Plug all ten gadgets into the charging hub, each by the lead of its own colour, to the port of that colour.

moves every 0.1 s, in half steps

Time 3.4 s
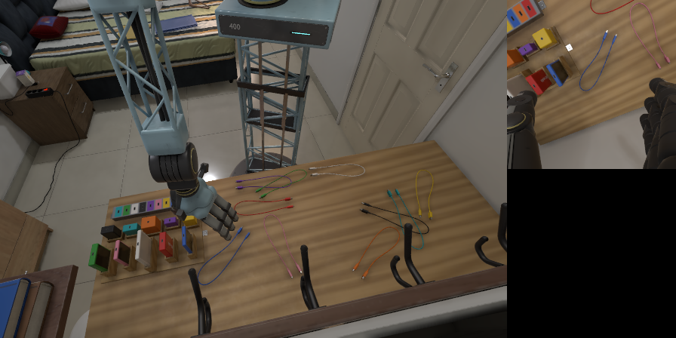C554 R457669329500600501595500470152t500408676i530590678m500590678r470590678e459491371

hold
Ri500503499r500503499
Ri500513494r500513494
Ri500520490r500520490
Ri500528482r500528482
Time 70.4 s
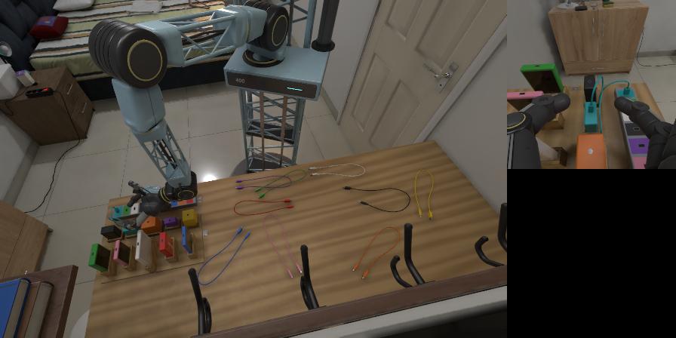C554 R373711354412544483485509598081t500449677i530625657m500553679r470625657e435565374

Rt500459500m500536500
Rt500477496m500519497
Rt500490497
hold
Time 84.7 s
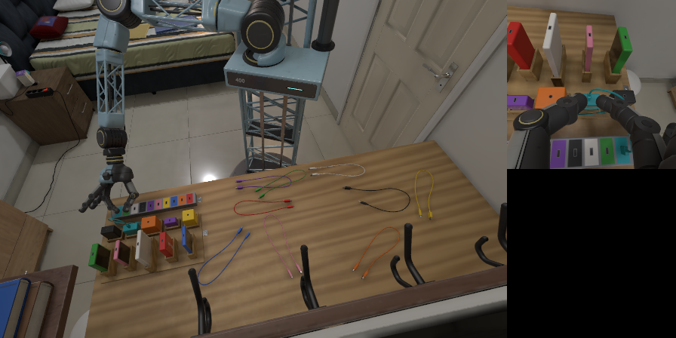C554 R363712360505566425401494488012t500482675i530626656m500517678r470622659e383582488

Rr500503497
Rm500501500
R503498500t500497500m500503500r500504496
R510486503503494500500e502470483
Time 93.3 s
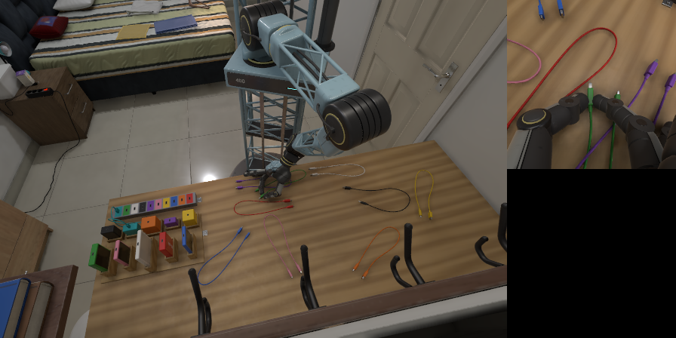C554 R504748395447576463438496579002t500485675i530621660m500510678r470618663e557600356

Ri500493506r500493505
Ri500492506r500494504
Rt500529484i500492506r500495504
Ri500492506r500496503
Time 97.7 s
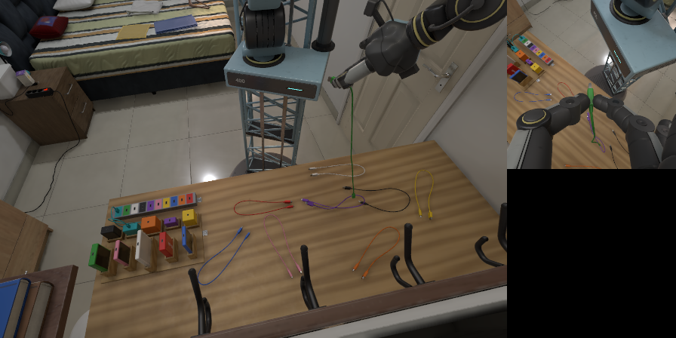C554 R555589384453577543568500573001t500486674i530625657m500511678r470614666e517480427

R531404491503518500500
R525422493501512502500
R518444494501508502500
R512464496
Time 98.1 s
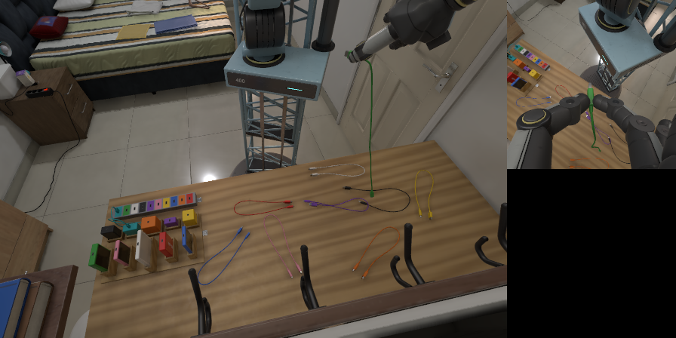C554 R560574383457577547573500568001t500486674i530625657m500511678r470614666e516479430

hold
R502496499
hold
hold
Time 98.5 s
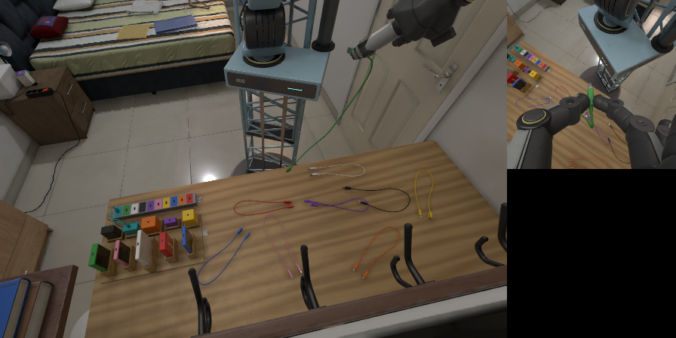C554 R560573383456576548574500568001t500486674i530625657m500511678r470614666e517479430

hold
hold
hold
hold
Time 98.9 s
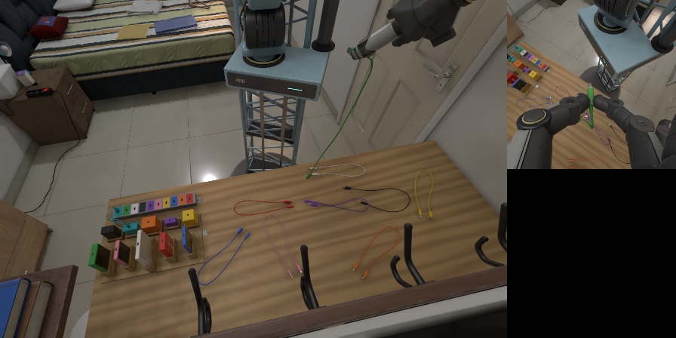C554 R560573383456576548574500568001t500486674i530625657m500511678r470614666e517479430

hold
hold
hold
hold
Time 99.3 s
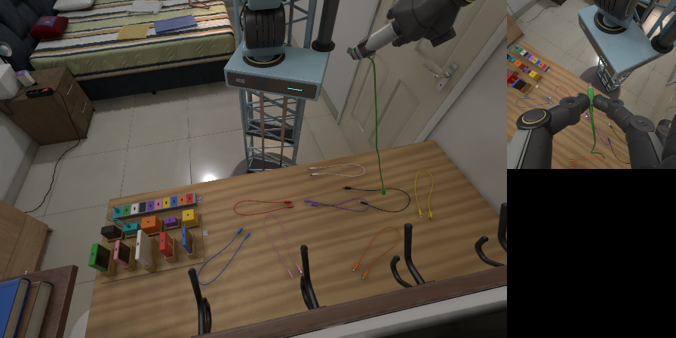C554 R560573383456576548574500568001t500486674i530625657m500511678r470614666e517479430

hold
hold
hold
hold
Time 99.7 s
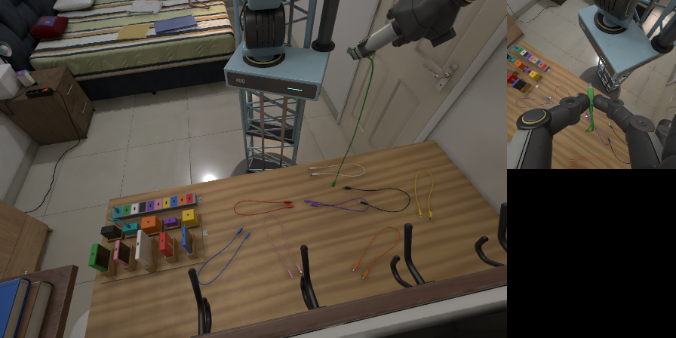C554 R560573383456576548574500568001t500486674i530625657m500511678r470614666e517479430

hold
hold
hold
hold
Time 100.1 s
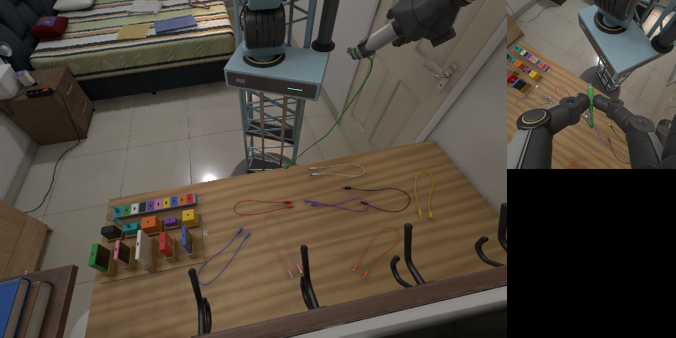C554 R560573383456576548574500568001t500486674i530625657m500511678r470614666e517479430

hold
hold
hold
hold
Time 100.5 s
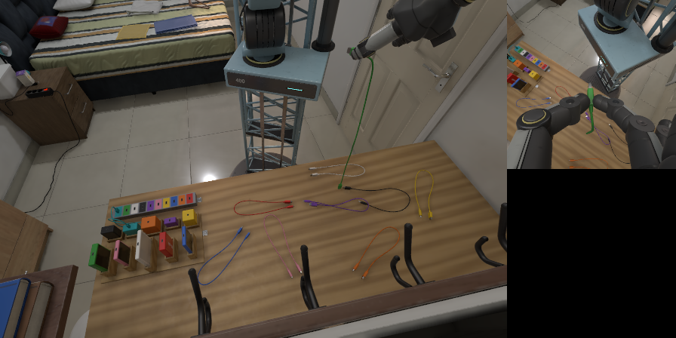C554 R560573383456576548574500568001t500486674i530625657m500511678r470614666e517479430

hold
hold
hold
hold
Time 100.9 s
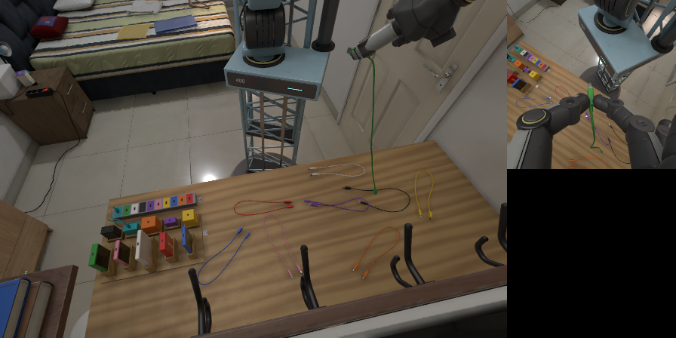C554 R560573383456576548574500568001t500486674i530625657m500511678r470614666e517479430

hold
hold
hold
hold
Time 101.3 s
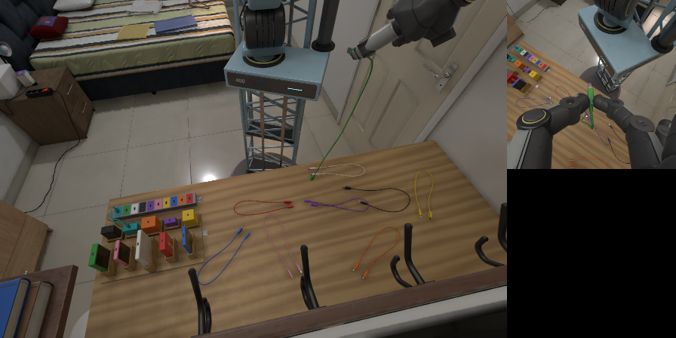C554 R560573383456576548574500568001t500486674i530625657m500511678r470614666e517479430

hold
hold
hold
hold
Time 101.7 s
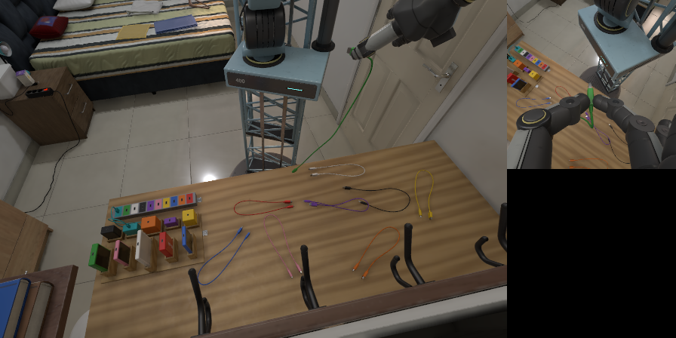C554 R560573383456576548574500568001t500486674i530625657m500511678r470614666e517479430

hold
hold
hold
hold
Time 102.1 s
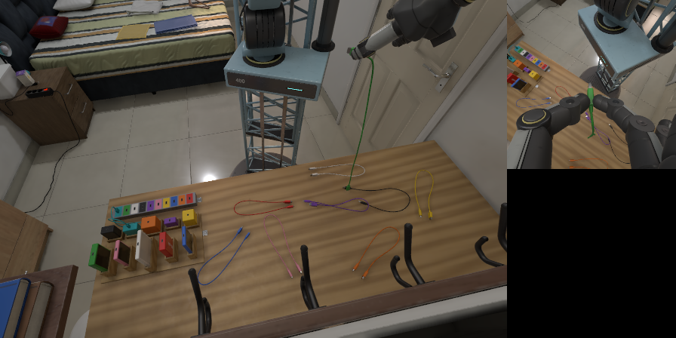C554 R560573383456576548574500568001t500486674i530625657m500511678r470614666e517479430

hold
hold
hold
hold
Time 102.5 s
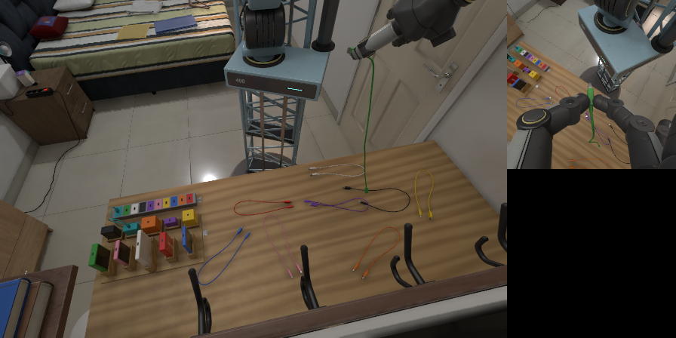C554 R560573383456576548574500568001t500486674i530625657m500511678r470614666e517479430

hold
hold
hold
hold
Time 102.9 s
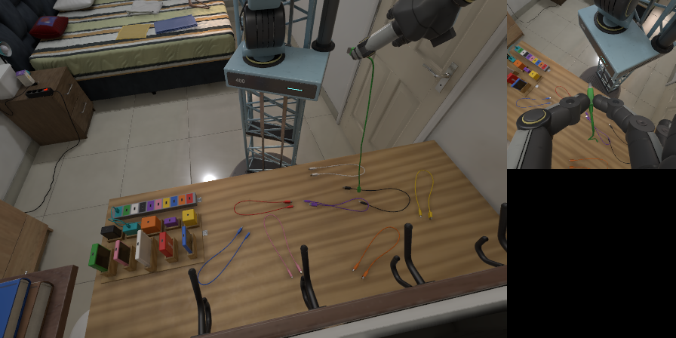C554 R560573383456576548574500568001t500486674i530625657m500511678r470614666e517479430

hold
hold
hold
hold
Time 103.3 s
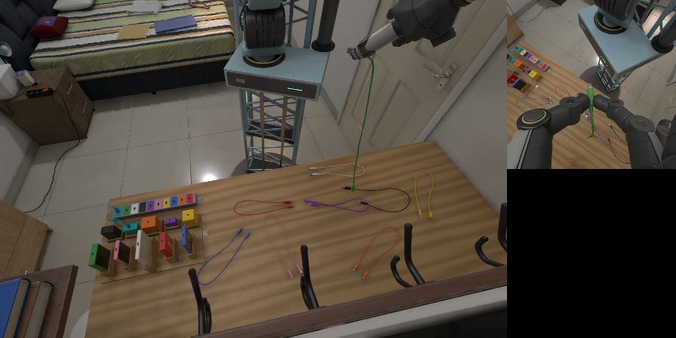C554 R560573383456576548574500568001t500486674i530625657m500511678r470614666e517479430

hold
hold
hold
hold
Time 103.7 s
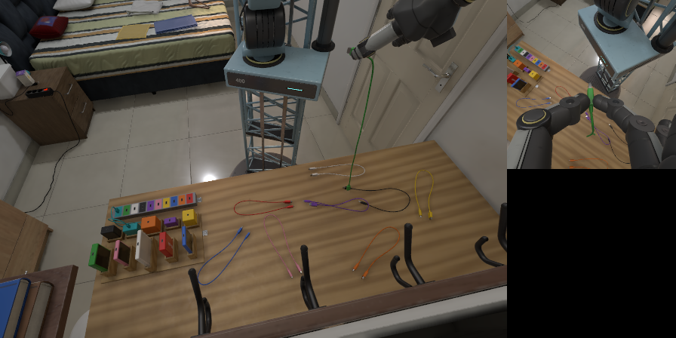C554 R560573383456576548574500568001t500486674i530625657m500511678r470614666e517479430

hold
hold
hold
hold
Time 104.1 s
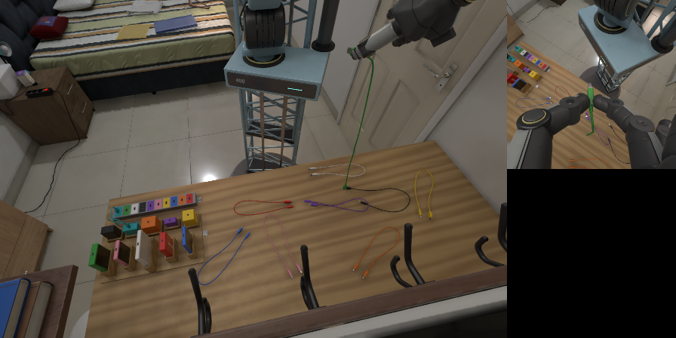C554 R560573383456576548574500568001t500486674i530625657m500511678r470614666e517479430

hold
hold
hold
hold
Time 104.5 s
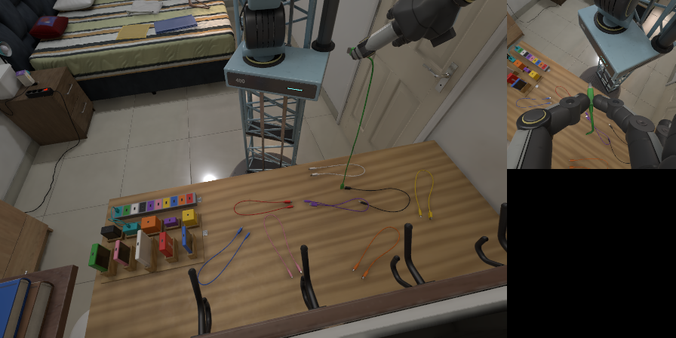C554 R560573383456576548574500568001t500486674i530625657m500511678r470614666e517479430

hold
hold
hold
hold
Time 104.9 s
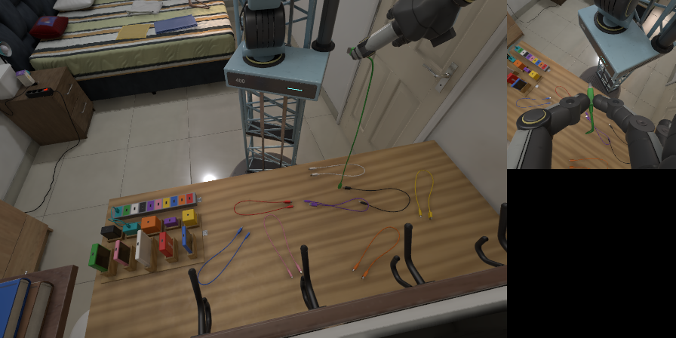C554 R560573383456576548574500568001t500486674i530625657m500511678r470614666e517479430

hold
hold
hold
hold
